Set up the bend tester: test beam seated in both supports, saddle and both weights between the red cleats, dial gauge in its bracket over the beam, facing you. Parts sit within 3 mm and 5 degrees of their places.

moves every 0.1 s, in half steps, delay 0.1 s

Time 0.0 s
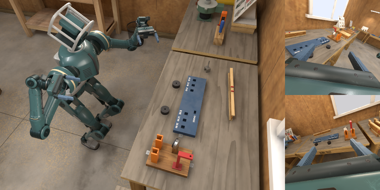C549 R405704445598519489487510401110e343761419 L503716556523517404403494475110e466774632

hold
R500498500 L500498500
R500490500e500490500 L500490500e500490500
R500480500e500480500 L500480500e500480500
R500470500e500472500 L500470500e498470500
R500462500e500464500 L500462500e500462500
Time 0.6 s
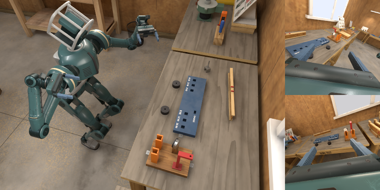C549 R405700445598519489487510401110e343757419 L503712556523517404403494475110e466770632

R500456500e500454498 L500454500e502456500
R500452500e497450497 L500452500e504452501
R500452500e495450497 L500454500e504454501
R500460500e498460500 L500460500e500462500
R500464500e502464501 L500462500e498464499
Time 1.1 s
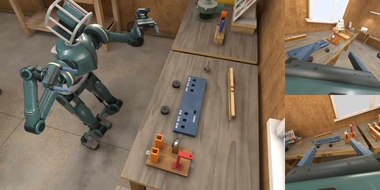C549 R405687445598519489487510401110e342744418 L503700556523518404403494475110e467757632

R500462500e502462501 L500460500e498462499
R500456500e500456500 L500456500e500456500
R500454500e500454498 L500456500e500456502
R500458500e500458500 L500460500e500460500
R500460500e500460500 L500460500e500460500
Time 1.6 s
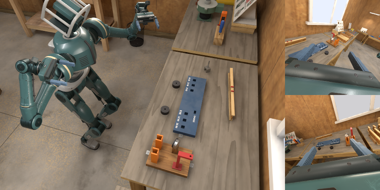C549 R405676445598519489487510401110e342732418 L503688556523517404403494475110e467746632

R500462500e500462500 L500460500e500460500
R500464500e500464500 L500462500e500462500
R500464500e500464500 L500464500e498464500
R500462500e500462500 L500462500e500462500
R500464500e502464500 L500464500e500464498
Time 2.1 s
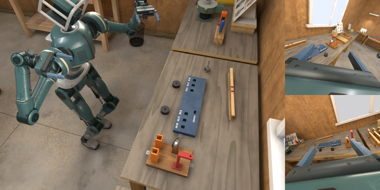C549 R405665445598519489487510401110e342722418 L503677556523517404403494475110e467735632

R500462500e500464500 L500464500e500464500
R500462500e500462500 L500464500e498464500
R500462500e500462500 L500460500e500462500
R500462500e500462500 L500460500e500462500
R500462500e500462500 L500462500e500462500
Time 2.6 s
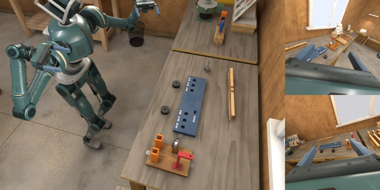C549 R405655445598519489487510401110e342711418 L503666556523517404403494475110e467724632

R500462500e500462500 L500464500e498464500
R500466500e502466501 L500466500e498466500
R500472500e505474503 L500472500e496470499
R500480500e505482503 L500480500e494478500
L500490500
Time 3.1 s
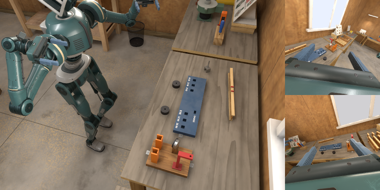C549 R405646445598519489487510401110e343703419 L503658556523517404403494475110e466716632

R500498500
hold
hold
hold
B501499499
B507496493
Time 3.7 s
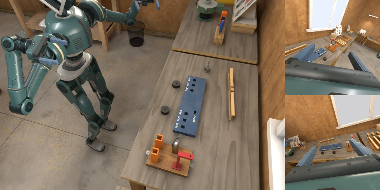C549 R405646445598519489487510401110e343703419 L503658556523517404403494475110e466715632

B517491482
B528485471
B538479462
B545474455
B550470449
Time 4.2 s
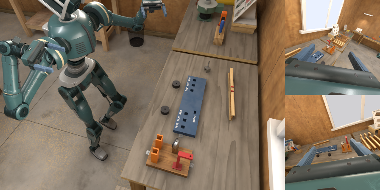C549 R404646427596519477475510404110e339703408 L514658526512517402401494487110e486715605

B553468446
B554468444
B552469445
B550470448
B545473454
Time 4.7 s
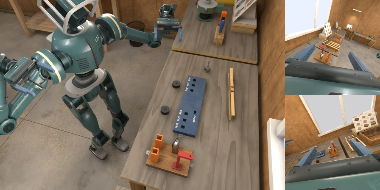C549 R397646395589519458456510411110e329703390 L525658468491517402401494508110e514715552

B538478461
B529483469
B520489479
B509495490
hold
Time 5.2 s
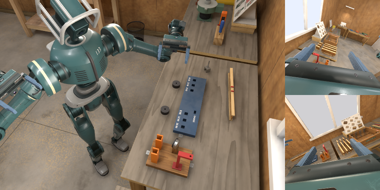C549 R390646379584519449447511416110e323703382 L526658438481518403402494518110e524715524

hold
hold
hold
hold
hold
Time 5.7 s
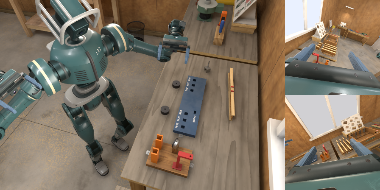C549 R390646380584519449447510416110e323703382 L525658440481517403402494518110e524715524

L505520486504494499460
L513542470510486498460
L519564454516478498460
L523582445522470499461
L528594437529460499500e501502487
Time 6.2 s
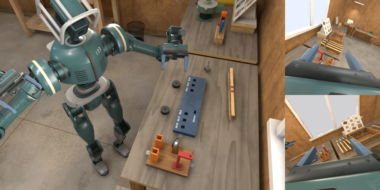C549 R390646380584519449447510416110e323703382 L529672430497529404400494501079e523716526

L528598437533454502500e506498466
L522598439534454504500e508496449
L515596445534454506500e504500433
L504592451533452510500
L495592456532452515500
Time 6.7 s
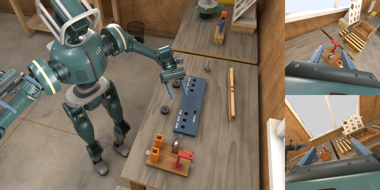C549 R390646380584519449447510416110e323703382 L534698414533558425410496457058e523717510

L484592459531452517500e488498412
L474590461530452519500e495482421
L463590466528454522500e496470425
L455592468527454524500e492470426
L449592467523456525500e486472427
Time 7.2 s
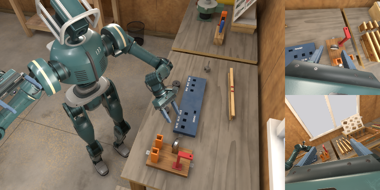C549 R390646380584519449447510416110e323703382 L526724404545582463438498421058e521712488

L445592468518458524500e484472436
L452584473514464521500e483478449
L462572479509474518500e484486461
L474556486506482515500e490492476
L485540491502488510500e493500487
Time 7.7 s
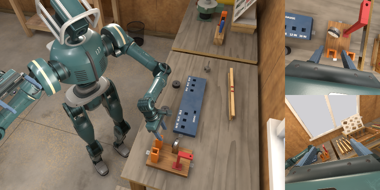C549 R390646380584519449447510416110e323703382 L514745397536592487465500406058e517707475

L493522496501494504500e494504493
Le498504499
hold
hold
hold
hold
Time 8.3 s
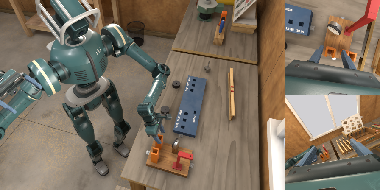C549 R390646380584519449447510416110e323703382 L513748397535593488468500405058e516708474

L497522505500500502500
L496546509500498502500
L498558507
L500556502
L500546500
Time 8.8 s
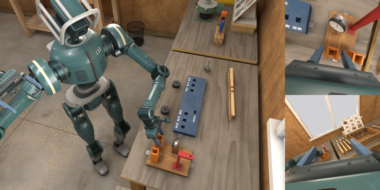C549 R390646380584519449447510416110e323703382 L513759398534593489468500405058e515713476

L500532500
L500518500
hold
hold
L498498500500500500460
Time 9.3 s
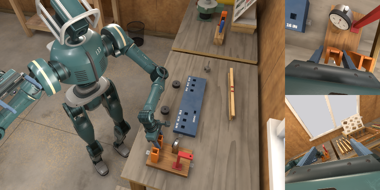C549 R390646380584519449447510416110e323703382 L513764398534593489468500405058e514714477

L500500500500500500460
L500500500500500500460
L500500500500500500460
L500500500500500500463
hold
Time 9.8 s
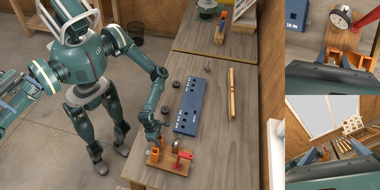C549 R390646380584519449447510416110e323703382 L513764398534593489468500405036e514714477

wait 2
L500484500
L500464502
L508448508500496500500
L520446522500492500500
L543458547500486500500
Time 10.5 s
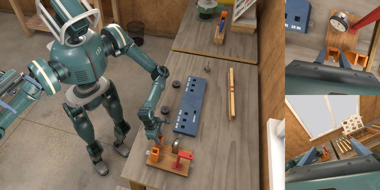C549 R390646380584519449447510416110e323703382 L514756399535593489470500405038e517711478

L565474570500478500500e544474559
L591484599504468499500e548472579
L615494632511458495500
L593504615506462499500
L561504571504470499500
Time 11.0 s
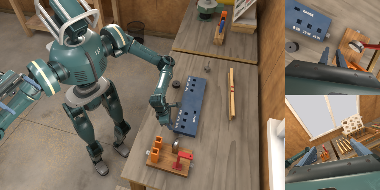C549 R391645381584519449447510416110e323703382 L533750421535593496494498400014e527707498

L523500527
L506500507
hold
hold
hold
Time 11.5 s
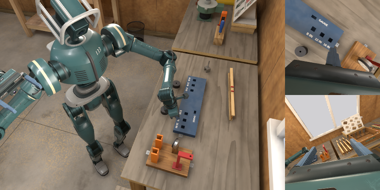C549 R390646380584519449447510416110e323703382 L539750427536593501504499400000e528706501

L486496485500504500540
L471492466500510500540
L453488446500516500540
L442484432500522500540
L434482426500528498540
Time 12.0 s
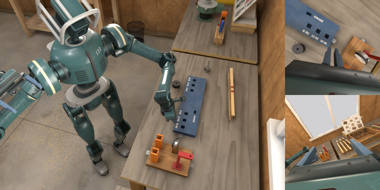C549 R390646380584519449447510416110e323703382 L531748418536593498494500400020e525706491

L434484426500530498534
L440492433500526500500
L451498442500520500500
L463508460500514500500
L477514475500510500500
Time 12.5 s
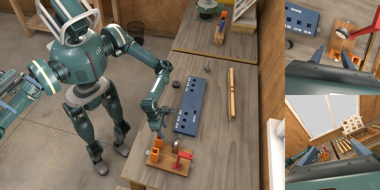C549 R390646380584519449447510416110e323703382 L515746400535593490471500404058e518705476

L489512488
hold
hold
hold
L500524500
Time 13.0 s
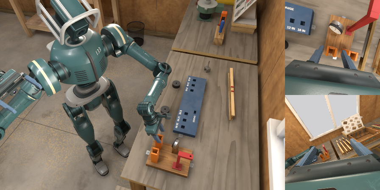C549 R390646380584519449447510416110e323703382 L513748398535593489468500405058e518706475

L500548502500498500500
L500558502
L500554500
L500546498
L500532498
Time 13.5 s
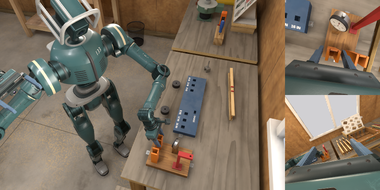C549 R390646380584519449447510416110e323703382 L513762398535593489469500405058e515711476

L500518500
hold
hold
L500500502500500500460
L500500502500500500460
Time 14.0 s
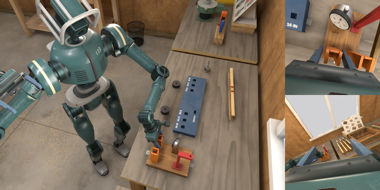C549 R390646380584519449447510416110e323703382 L513764398535593489469500405053e515712476

L500500500500500500460
L500500500500500500460
L500500500500500500464
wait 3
L500488500
L500476500
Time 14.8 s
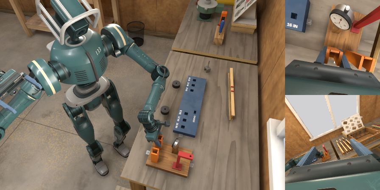C549 R390646380584519449447510416110e323703382 L513764398535593489469500405036e515712476

L500462500
L501454504500498498500
L509456520500494500500
L520462538500488500500
L533474558500484500500
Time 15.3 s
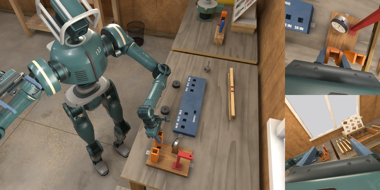C549 R390646380584519449447510416110e323703382 L514754401535593490472500404036e519708479

L539484575500480500500
L546492587500474500500
L550494595500470500500
L552498602500466502500
L556500608500464500500
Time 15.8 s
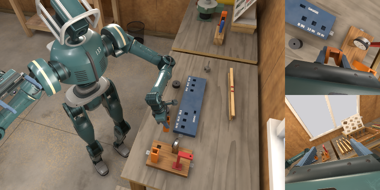C549 R390646380584519449447510416110e323703382 L527750424537593498496499400036e527708500

L556500608500462500500
L556500608502460500500
L556500608502458500500
L556500608500456500500
L556500608500456502500
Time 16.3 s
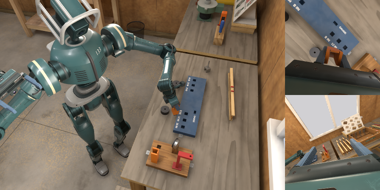C549 R390646380584519449447510416110e323703382 L542751454535593512533499406036e529704525

L554500608500458502500
L553500606500458500500
L553500606500458500500
L555500606500458500500
L555500606502460500500
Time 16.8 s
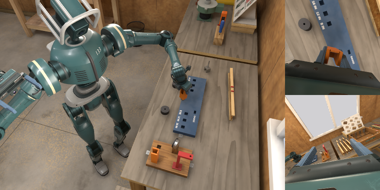C549 R390646380584519449447510416110e323703382 L557751484527593524568499427036e525695546

L553498606502462500500
L553498604500464498500
L552500602500466498500
L550504601500468500500
L545508588500474500500
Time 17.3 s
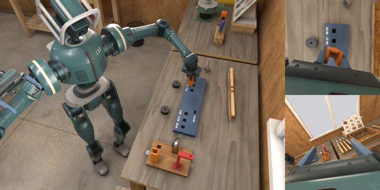C549 R390646380584519449447510416110e323703382 L572752514517593532589499455036e520686557

L536510571500482500500
L525514551502488500500
L516518533502490500500
L508512515
L503502503
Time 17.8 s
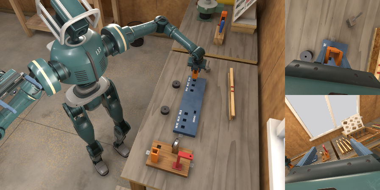C549 R390646380584519449447510416110e323703382 L580756529512593534595499469036e520685559

L500498500
hold
hold
L501502498
L503506497
L502510500498502500500
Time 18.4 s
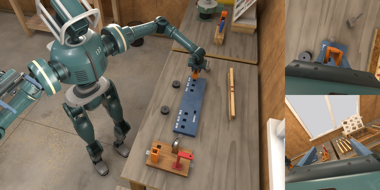C549 R390646380584519449447510416110e323703382 L581757529512593534595499469036e520686558

L500510500
L500508500
L500508500
L500510500
L500510498
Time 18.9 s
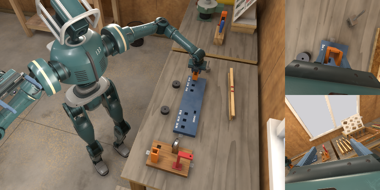C549 R390646380584519449447510416110e323703382 L581760529512593534595499468036e520686558

L500510498
L500510498
L500510498
L500510498
L500510498
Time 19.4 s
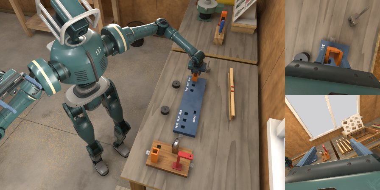C549 R390646380584519449447510416110e323703382 L581763529512593534595499468036e520688557

L500508498
L500508500
hold
hold
L502500500500500500500
hold
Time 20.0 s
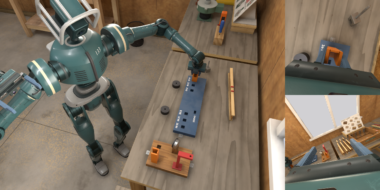C549 R390646380584519449447510416110e323703382 L581764529512593534595500468036e521688556

hold
hold
L500498500500500500500
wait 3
L500500500500500500516
hold
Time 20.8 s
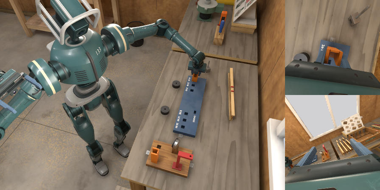C549 R390646380584519449447510416110e323703382 L581764529511593535595500468036e521689556

hold
hold
L500498500
L498482500498500499500
L498460500
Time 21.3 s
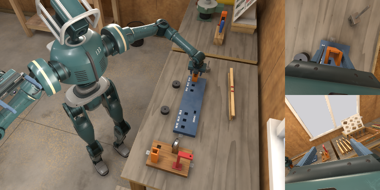C549 R390646380584519449447510416110e323703382 L581762529512593534595500468052e520687557

L499434496500502500500
L496418483500504500500
L485432448500512500500
L478458411502520500506
L473482391502524501500
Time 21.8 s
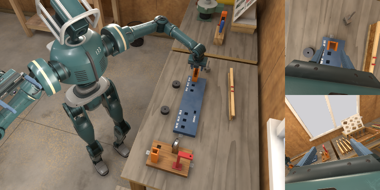C549 R390646380584519449447510416110e323703382 L578745518516593533592499460054e521686557

L471492385500526500500
L471498385500528500500
L471500385500530500500
L470500386500532500500
L468500388502532500500
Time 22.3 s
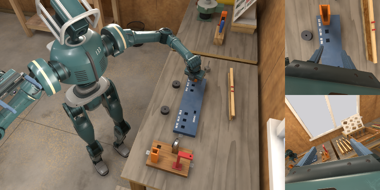C549 R390646380584519449447510416110e323703382 L570744486524593528577499436058e527697540

L466500389502534500500
L464500387500534498500
L460500388500536498500
L456500391500538500500e506506426
L451500395500536500500e507492428
